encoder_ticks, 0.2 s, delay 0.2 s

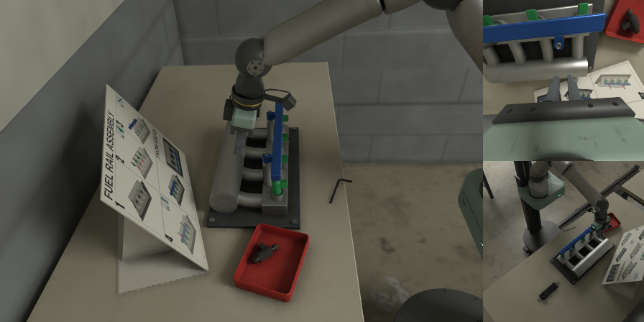R joints 18 35 23 83 -17 53 9, 665 -34 160, 21 -2 -98, 1 100 -2, 15. Torso joints 516. Camera 542 707 729, 12 -77 -63, -99 -10 -8
2255,2443,2307,2996,1851,2650,2149,15,516

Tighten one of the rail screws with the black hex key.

2277,2429,2262,3013,1952,2623,2343,15,516
